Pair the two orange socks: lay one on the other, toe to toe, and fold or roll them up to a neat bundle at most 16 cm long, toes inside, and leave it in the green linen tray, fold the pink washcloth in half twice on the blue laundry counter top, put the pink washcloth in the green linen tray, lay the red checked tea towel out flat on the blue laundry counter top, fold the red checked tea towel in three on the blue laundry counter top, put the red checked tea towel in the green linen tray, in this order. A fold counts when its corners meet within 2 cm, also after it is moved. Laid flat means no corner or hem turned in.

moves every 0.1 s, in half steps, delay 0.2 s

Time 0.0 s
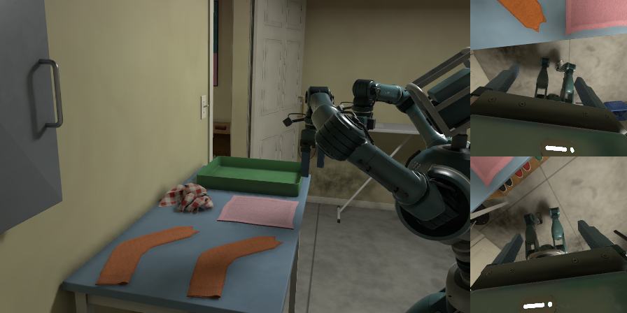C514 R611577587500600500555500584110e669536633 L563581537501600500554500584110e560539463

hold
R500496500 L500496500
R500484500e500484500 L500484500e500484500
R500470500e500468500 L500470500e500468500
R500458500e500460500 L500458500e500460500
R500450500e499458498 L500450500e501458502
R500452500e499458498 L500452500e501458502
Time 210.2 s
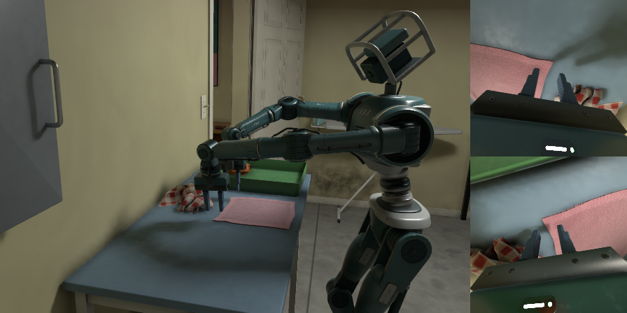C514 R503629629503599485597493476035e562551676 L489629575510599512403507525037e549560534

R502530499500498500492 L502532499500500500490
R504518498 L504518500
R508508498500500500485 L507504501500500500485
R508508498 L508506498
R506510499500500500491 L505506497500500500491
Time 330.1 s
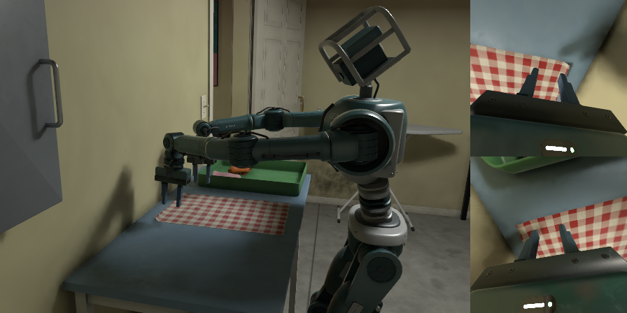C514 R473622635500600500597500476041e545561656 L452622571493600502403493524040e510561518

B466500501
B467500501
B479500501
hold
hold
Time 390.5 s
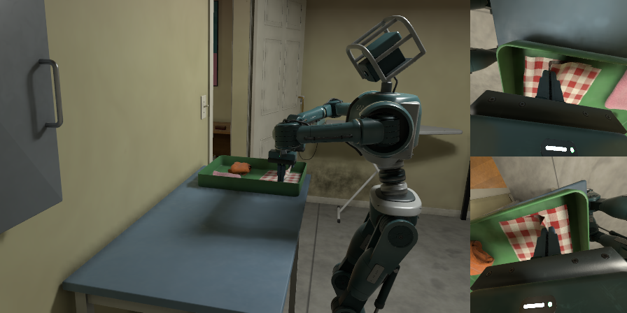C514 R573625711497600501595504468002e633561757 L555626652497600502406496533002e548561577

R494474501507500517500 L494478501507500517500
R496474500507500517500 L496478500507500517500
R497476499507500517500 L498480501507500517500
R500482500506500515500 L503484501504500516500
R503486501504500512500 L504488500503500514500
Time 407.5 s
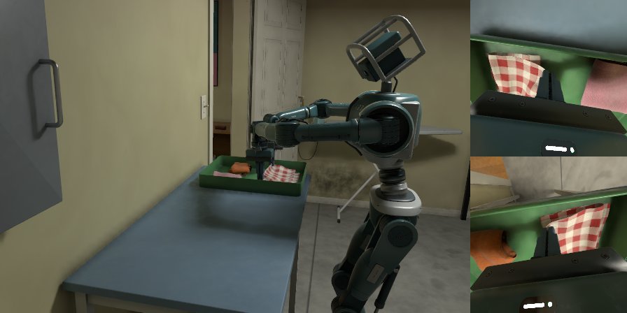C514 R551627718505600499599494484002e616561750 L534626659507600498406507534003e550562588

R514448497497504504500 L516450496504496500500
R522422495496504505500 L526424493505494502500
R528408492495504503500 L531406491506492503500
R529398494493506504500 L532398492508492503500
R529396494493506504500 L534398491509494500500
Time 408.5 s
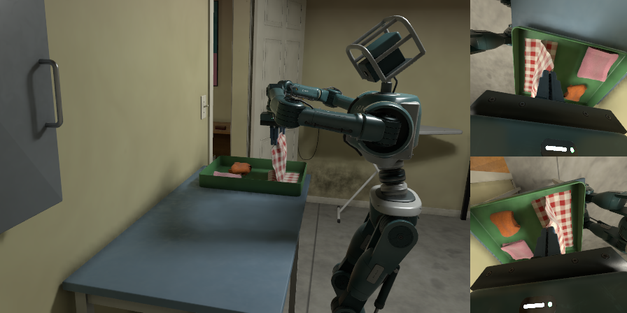C514 R563584715498599490597500477002e627548756 L547584655503599510403501525003e549543576

R520396487492502502500 L520396487508500498500
R519396485492500502500 L520394487508500498500
R518394486492500502500e501446488 L520394487507500496500
R518394486492500502500e510430486 L519396485507500496500e522442491
R521394484492500502500e515426481 L521396484508500498500e529434487
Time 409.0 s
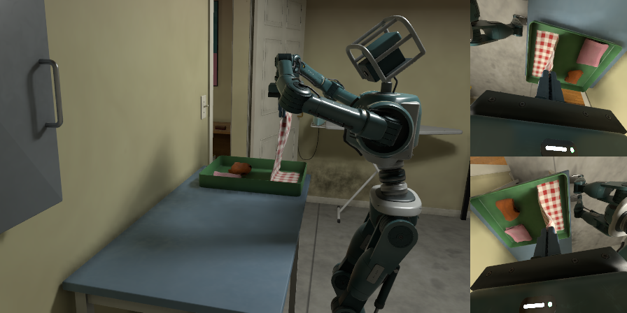C514 R569555712496598482597500476002e628539754 L553555651504598518403500524003e552529572

R526398480492500502500e518430479 L527398479508500498500e530440484
R531404473490500503500e520438478 L533402472510500497500e534442475
R544418459490500503500e525452483 L544416459510500497500e532454458
R559432444488502502500e526466489 L557432445512500496500
R567448434488500502500 L568448435512500498500
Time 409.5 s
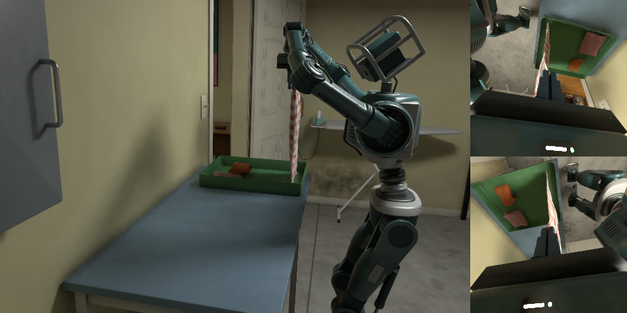C514 R576527706493596474597500476002e632520749 L561526645506596526403500524003e560513567

R569462428488500502500 L570462427512500496500
R568476424485500501500 L568478422512500494500
R567488417485500501500 L566490418512500494500
R563502413487500500500 L561502414512502494500
R555512415486500498500 L555512415510502493500e524534413
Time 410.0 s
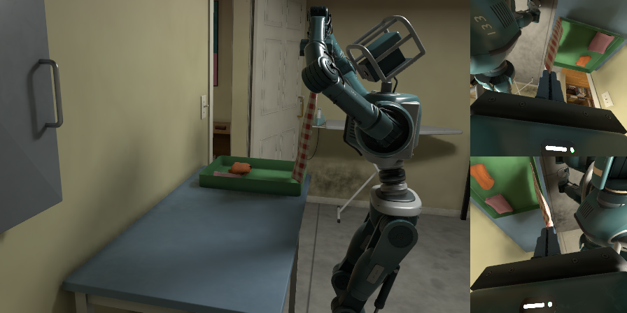C514 R595515686491592463597500476002e638514747 L580515626510592538403501524003e565510549

R543514430487498498500 L543514430508502494500
R530512450490498498500 L529510451504500495500
R515508476 L515506476501500497500
R503502494
R498500501
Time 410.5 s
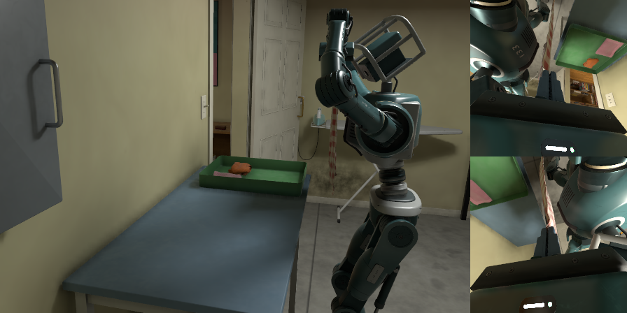C514 R607518668492588454597497477002e640513747 L592517608514588545403503524003e571518529

hold
hold
hold
B501502500
B502506500
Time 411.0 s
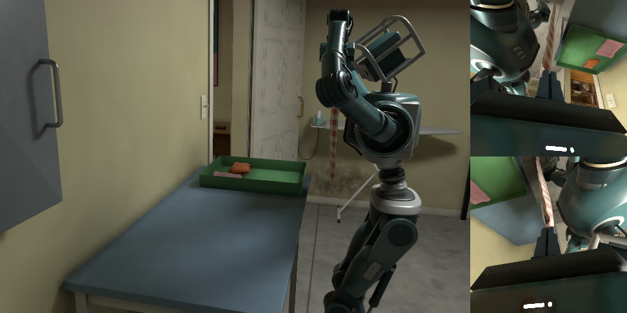C514 R607518667492588453597496477002e640513747 L592518607514588545403503525003e571519528

B503510500
B505515500
B507519500
B508523500
B509526500
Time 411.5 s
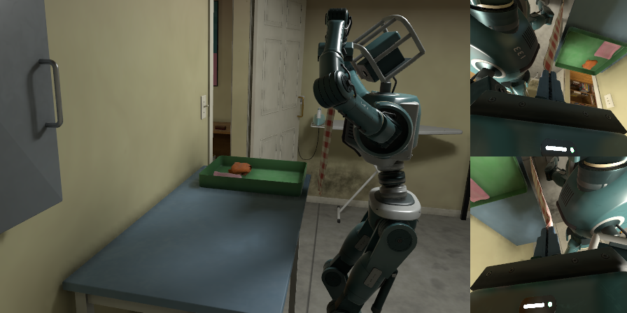C514 R604518663492588453597497477002e638513743 L589518603514588545403503525003e569519524

L501500497 B510530500
B511532501
B512534501
B513535500
B513536500
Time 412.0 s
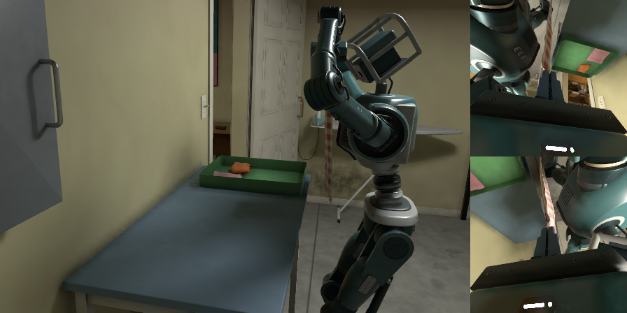C514 R595518648492588453597496477002e629513730 L580518588514588545403503525003e560519511

B513536500
B512536500
B512536500
L500500500 B512534500
B511532500
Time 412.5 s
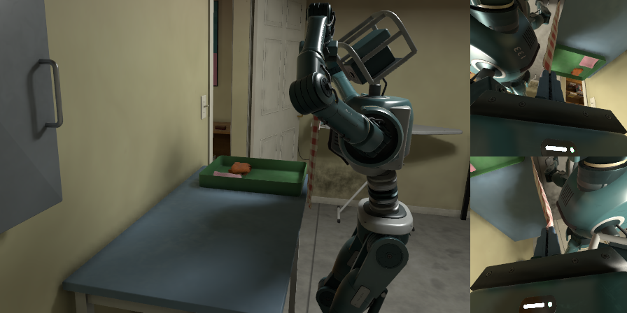C514 R583518631492588453597496477002e617513712 L568518571514588545403503525003e549519493

B510529501
B509526501
B508523500
B507520500
B506515500
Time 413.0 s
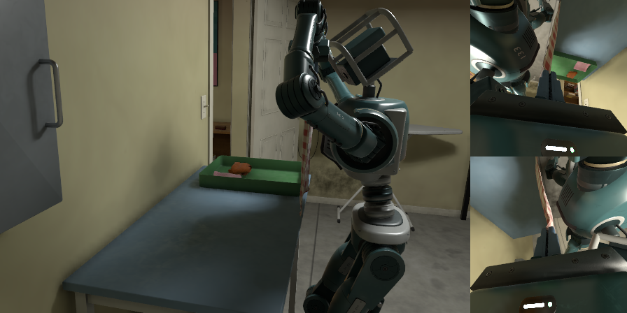C514 R573518616492588453597496477002e607513697 L559518556514588545403503524003e539519477

B504510500
B502506500
hold
hold
hold
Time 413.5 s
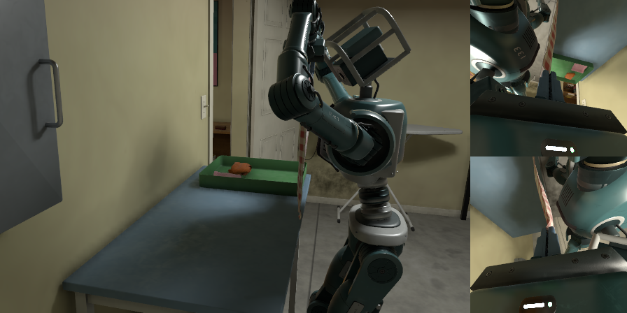C514 R570518610492588453597496477002e603513690 L555518550514588545403503524003e534519471

hold
hold
hold
hold
R520508494 L521512496
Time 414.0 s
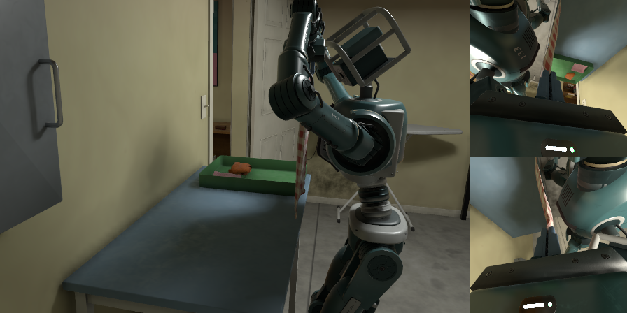C514 R570518610492588453597496477002e603513690 L555518550514588545403503524003e535519471

R539520489499500498500 L538526491499502498500
R544540486 L545546490501502497500
R537562490498500496500 L537568492500500496500
R520582494 L518586495500500496500
R498596501e517542523 L498596501e511550460
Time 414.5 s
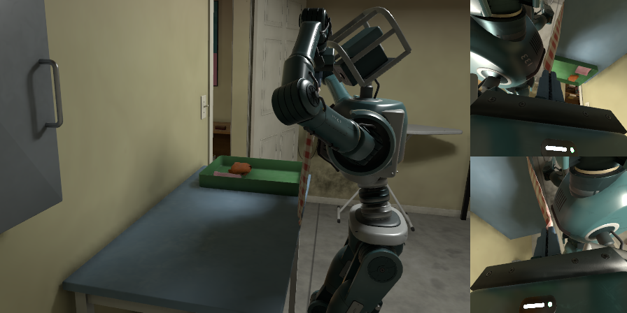C514 R577524608493588453597496477002e605515692 L563526549516588545403504525003e536521467

R471590509502500499500e507534517 L470590507498500501500
R447578514507500501500 L446578513496500505500
R423560520511500503500 L423558517492500506500
R409542525513502504500 L411542519489498510500
R406536527514502506500e458494488 L406536522489498513500
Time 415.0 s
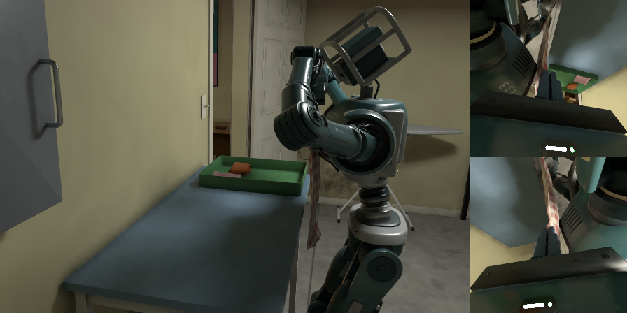C514 R570548610494589455597495477002e607524697 L556549550515589543403505525003e537533460

R405536525514502506500e459490486 L406534522490498512500
R405536525514502506500 L406536522489498510500
R405540525514502506500 L406540522489498510500
R407544526513502507500 L407544521490498512500e478508527
R411550524512502505500 L412550521492498511500
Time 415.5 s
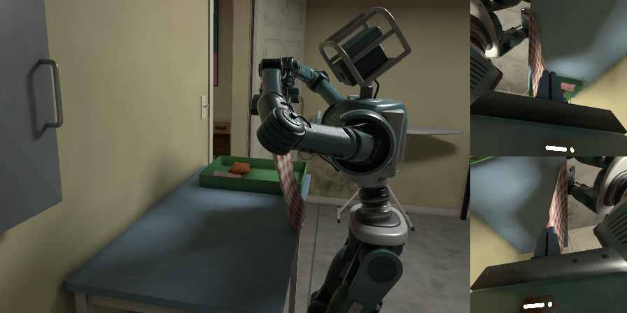C514 R545559616490594468597502476002e594524694 L530560556507594533403498524003e529537468

R415554522511502503500 L415554519493498508500
R415558522511502503500e455508483 L415560519492498506500
R419564522508502503500e457512482 L420564519494498505500
R423568520505502502500e458520484 L424566519494498505500
R426570518505502502500e453524479 L426568518496498505500
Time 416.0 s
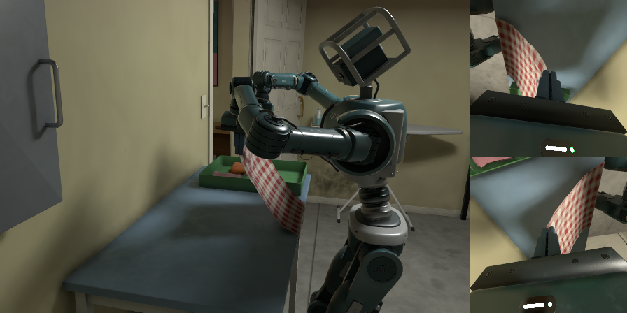C514 R521574623488597478597507475002e581526689 L507576562500597526403493523003e522542476

R426572518508500503500e456526480 L426570518496500505500
R426572518e454530477 L428572517496500505500
R426572518505502502500e454528472 L428572517496498505500
R427572520507502501500 L428570517495498503500
R426570518505500502500 L428570517495500503500
